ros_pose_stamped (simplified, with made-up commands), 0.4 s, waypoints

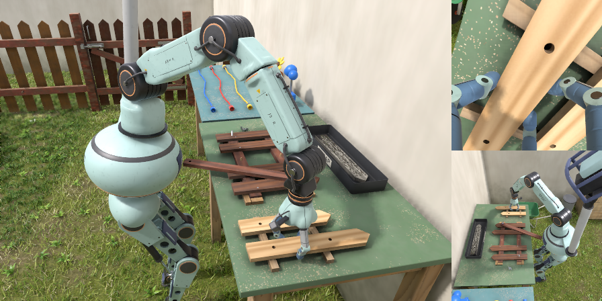R 353 -453 29, 1 0 -100, -1 100 0, 55, tips 0 -43 147, 25 20 145, -25 19 145. Base. Camera 64 -1003 673, 16 84 -51, 98 -18 0
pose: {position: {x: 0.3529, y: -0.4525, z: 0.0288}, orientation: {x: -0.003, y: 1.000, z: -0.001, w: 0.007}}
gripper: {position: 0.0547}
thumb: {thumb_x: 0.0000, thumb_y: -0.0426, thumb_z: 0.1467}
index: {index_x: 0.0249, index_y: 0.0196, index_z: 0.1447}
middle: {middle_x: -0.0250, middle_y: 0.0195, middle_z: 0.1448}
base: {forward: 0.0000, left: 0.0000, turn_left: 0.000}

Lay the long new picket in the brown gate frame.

pose: {position: {x: 0.3566, y: -0.4091, z: 0.0694}, orientation: {x: -0.003, y: 0.999, z: -0.024, w: 0.045}}
gripper: {position: 0.0397}
thumb: {thumb_x: 0.0000, thumb_y: -0.0209, thumb_z: 0.1411}
index: {index_x: 0.0185, index_y: 0.0041, index_z: 0.1408}
middle: {middle_x: -0.0190, middle_y: 0.0024, middle_z: 0.1408}
base: {forward: -0.0002, left: -0.0001, turn_left: 0.000}
